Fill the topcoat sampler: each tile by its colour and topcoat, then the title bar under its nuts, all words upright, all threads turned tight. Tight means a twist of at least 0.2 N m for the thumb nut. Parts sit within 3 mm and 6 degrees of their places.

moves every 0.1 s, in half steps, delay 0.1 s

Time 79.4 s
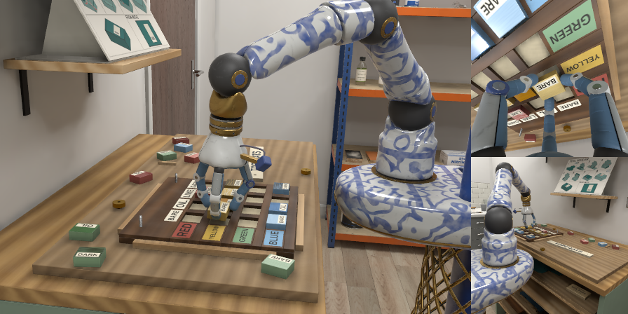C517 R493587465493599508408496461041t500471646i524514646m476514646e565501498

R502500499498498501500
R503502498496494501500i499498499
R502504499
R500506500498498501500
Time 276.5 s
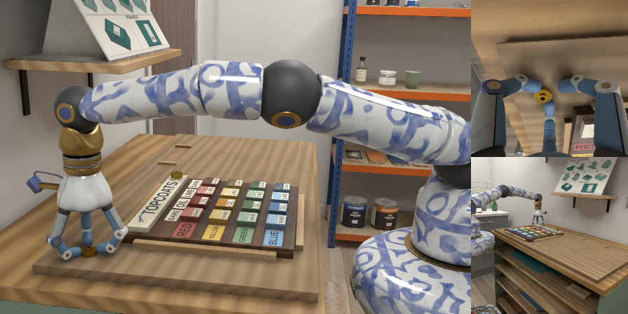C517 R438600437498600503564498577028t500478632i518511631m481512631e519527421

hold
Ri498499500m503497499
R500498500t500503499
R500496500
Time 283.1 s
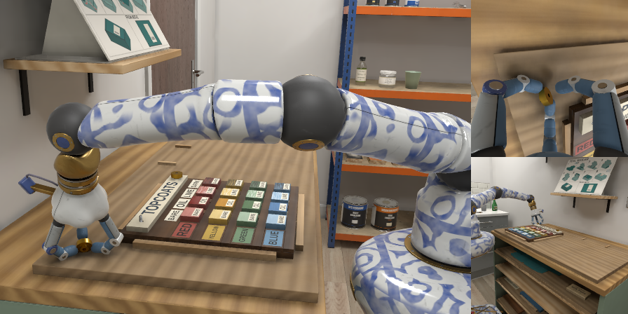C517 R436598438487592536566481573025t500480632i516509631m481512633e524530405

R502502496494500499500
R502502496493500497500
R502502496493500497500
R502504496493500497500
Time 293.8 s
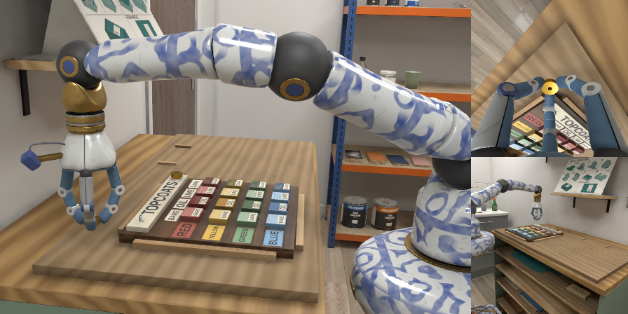C517 R442583436500600499471500596022t500482647i517510646m484510647e522517424

R515498516500400500500e511478502
R515498516500400500500
R515500516498400501500
R515500519498400501500
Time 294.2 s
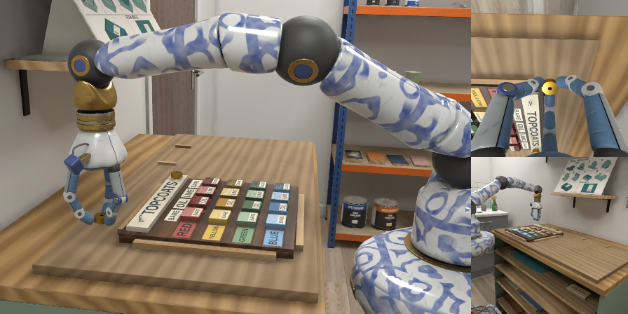C517 R445583439500600500414500551022t500482647i517510646m484510647e524512425

R514498517500400500500
R514498517500400500500
R515500516498400501500
R515500516498400501500e512480514
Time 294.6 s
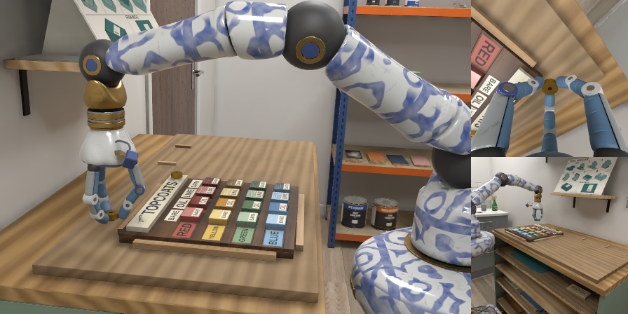C517 R448583443500600499402500478022t500482647i517510646m484510647e527507429

R514498517498400501500
R515500516500400500500
R514498517501400502500
R515498516498400501500
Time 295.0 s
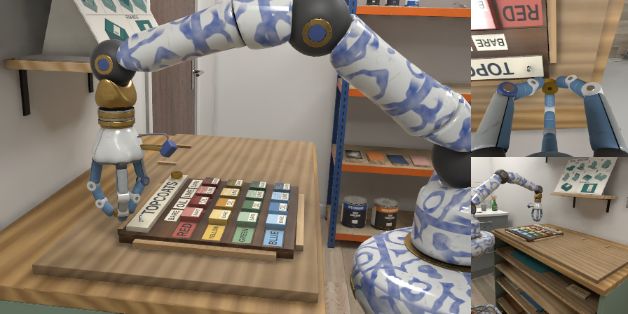C517 R451583447500600499443499418022t500482647i517510646m484510647e529502433

R514498517498400501500
R515500519500400500500
R515498516501400502500e513486520
R515500516499402503500e513486520
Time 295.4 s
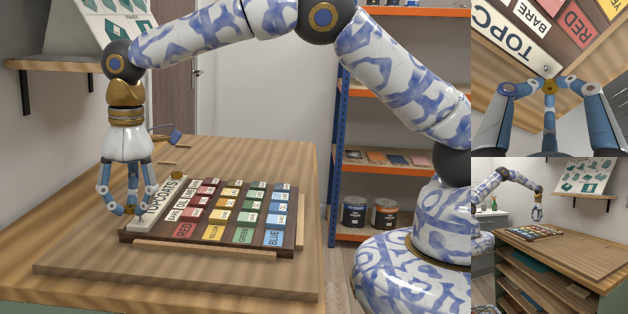C517 R454583450500600499515499401022t500482647i517510646m484510647e531499439

R515498516498404501500e513486523
R512498514500416500500
R508500509500438500500
R506502506500462500500
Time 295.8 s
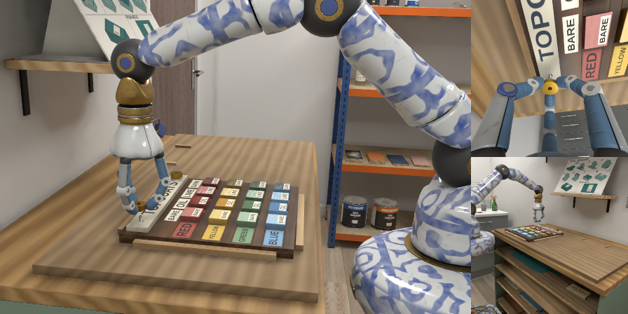C517 R457583453499600499572500431022t500482647i517510646m484510647e534496444

R502504503500482500500
R501506502
hold
hold
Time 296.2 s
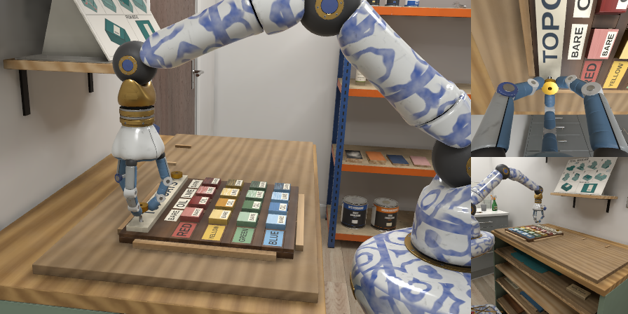C517 R457584454500600499580500440022t500482647i517510646m484510647e534495445

hold
R498504501499500503500
R498508501499500506500
R500506500
R500504500
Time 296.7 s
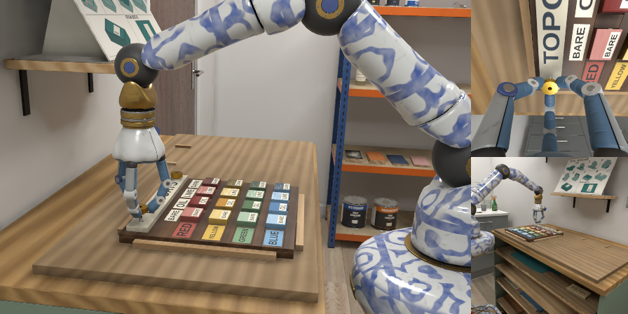C517 R457585454498600499580501440022t500482647i517510646m484510647e535495446

R498504501
R498502501
R500500500
R502500499
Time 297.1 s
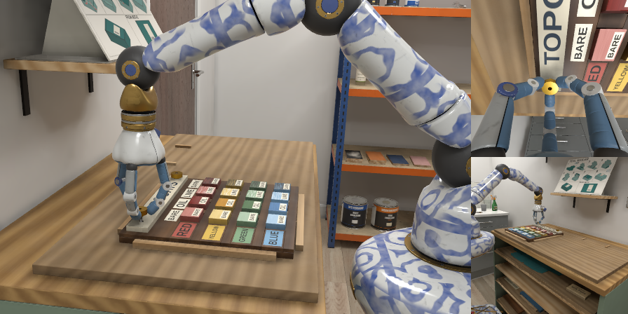C517 R457586454497600499580502440022t500482647i517510646m484510647e535495446

hold
R503500501
R501500502
R499500503
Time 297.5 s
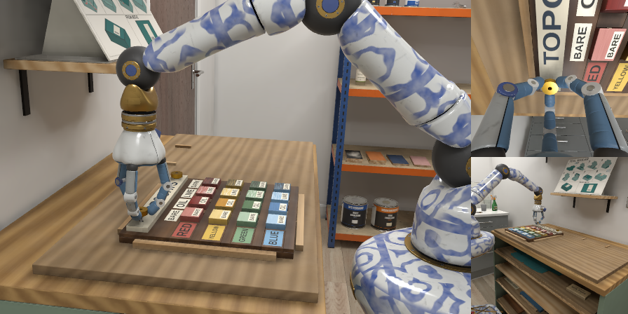C517 R457586454497600499580502440022t500482647i517510646m484510647e535495446

R498502501
R500504500
R500506500
R500508500
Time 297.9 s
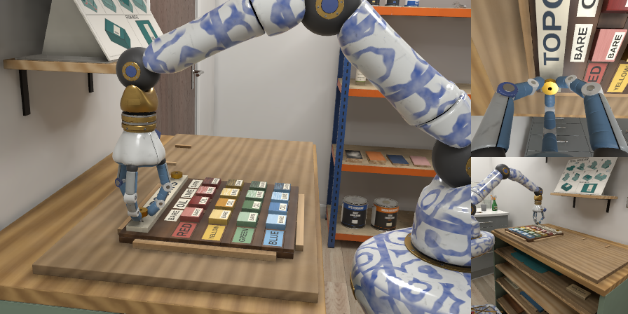C517 R457586454497600499580502440022t500482647i517510646m484510647e535495446

hold
hold
hold
R500500500501508497500t500506497i493494496m508493495
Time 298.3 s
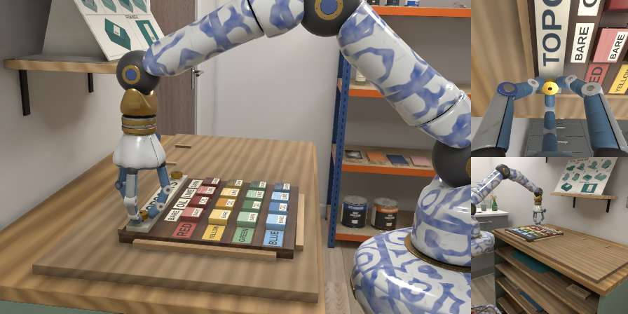C517 R457587454497600499580502440022t500482647i517510646m484510647e534496446

R500500500501524494500t500507497i492494496m509493495
R500500500502560496500
R500500500502592499500
R500500500500606500500m508493496
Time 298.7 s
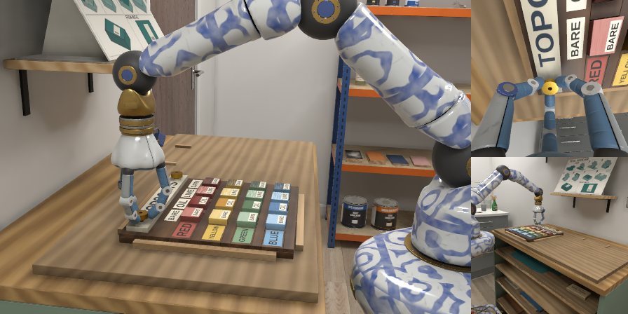C517 R457588454500600500565500424021t500482646i517509646m484510646e533497444

R500500500499610498500e496506472
R502500499501610497500i491496496
R502500499502610499500
R502500499502610499500
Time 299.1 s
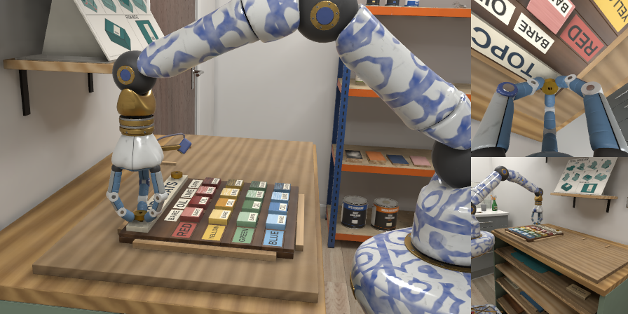C517 R457588454500600500490500400021t500482647i517509646m484510646e532498439

R500500500500610500500
R499500498500610500500
R499500498500610500500e494512473
R499500498501610497500
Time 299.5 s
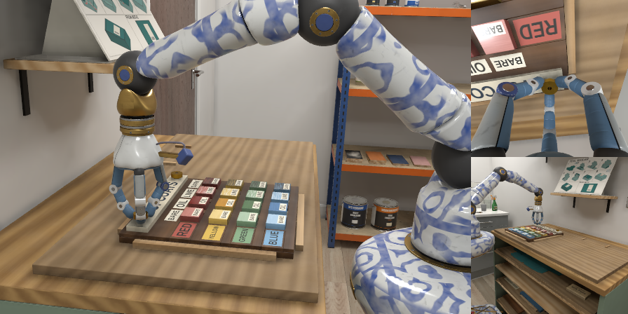C517 R457588454499600500420499440021t500482647i517509646m484509646e532499434

R499500498501610497500
R499500498500610500500
R499500498500610500500e497512473
R499500498500610500500
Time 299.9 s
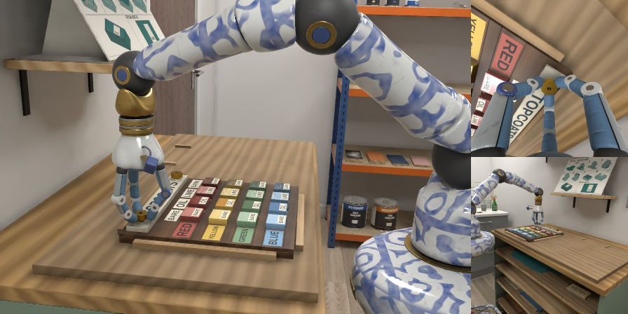C517 R457588454500600500402500518021t500481647i517509646m484509646e531501429

R499500498502610499500
R499500498502610499500i493496497
R499500498500608500500
R499500498500610500500e495518474
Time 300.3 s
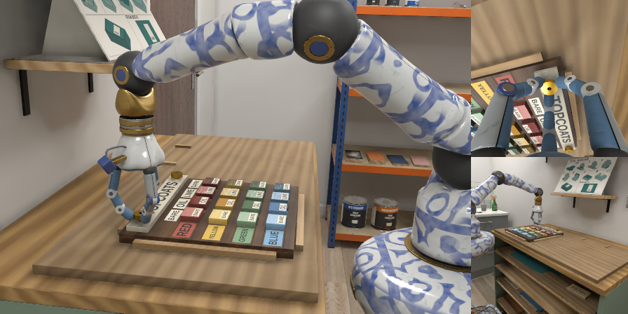C517 R457588454500600500446500584021t500482647i516509646m483509647e530505424

R499500498500610500500
R497500499502610499500
R498502501502610499500
R497500499502610499500
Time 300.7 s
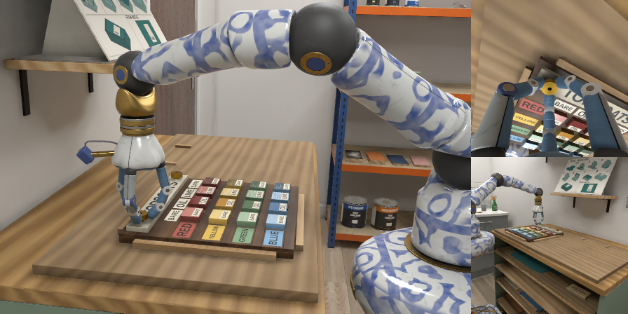C517 R457588454500600500525500597021t500482647i516510646m483509647e528508419

R498500501500602500500e494522480
R498500501500564500500
hold
R500500500500504500500
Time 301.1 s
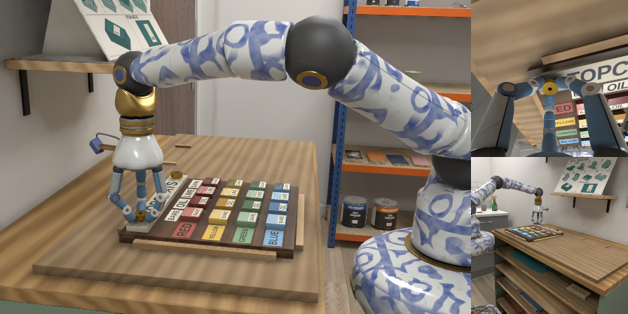C517 R457588454500600500581500559021t500483646i516510646m483510647e527512415

hold
hold
R499498503500488500500t500505498i494495498m507494497
R501496502500472500500t500502499i498498499m502498499
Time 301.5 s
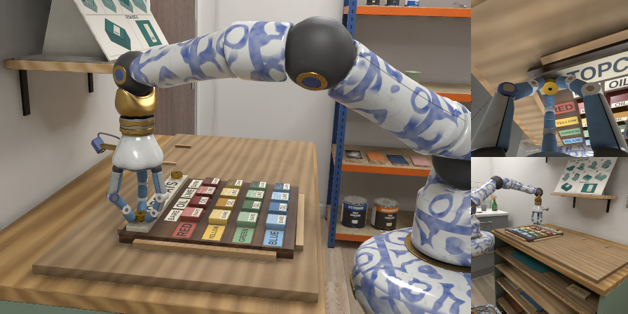C517 R457588454500600500582501557021t500483646i517510646m483510647e527512415

R501494502500436500500t500499500i501500500m500501500
R501494502498400501500t500499500i501500500m499501500
R501496502498384501500t500498500i502500500m499502500
R500498500498382501500t500498500i502501500m498501500e505482518
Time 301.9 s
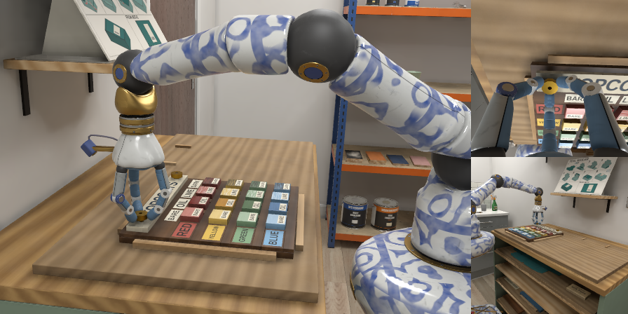C517 R457587454500600500548501588024t500481647i518511647m482510647e528509418

R500498500499382503500t500495500i504502500m496502500
R500500500501380502500
R501500502500380500500
R500500500498382501500
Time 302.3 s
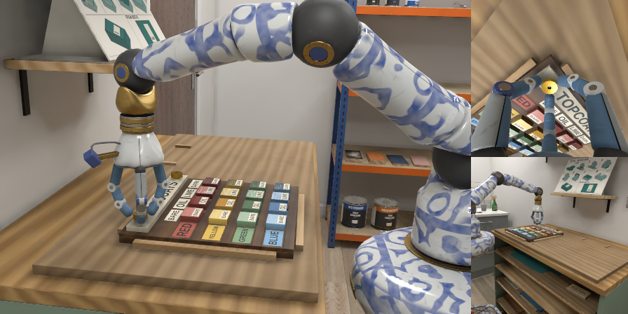C517 R457587454499600500463500593032t500476647i521512647m479512647e530505422

R500498500498382501500e505488523
R500498500500382500500
R500500500500382500500
R500500500498380501500
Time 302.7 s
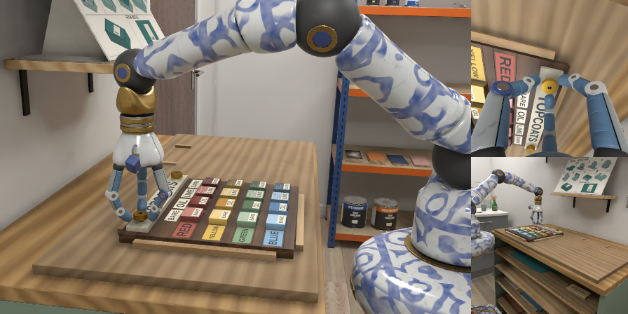C517 R457587454500600500405500530034t500475647i522513647m478513647e531502428

R501498502498380501500
R501500502498382501500e504490521
R500500500500382500500
R500500500500382500500
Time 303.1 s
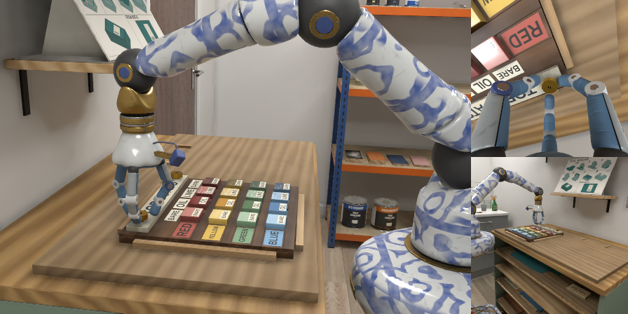C517 R457587454499600499417499444034t500475647i522513647m478513647e532499433

R500498500498382501500
R500500500498380501500t500504500i497498500m504498500
R500500500499380503500t500506500i495497500m505497500
R500502500498382501500t500506500m505497500e503496519
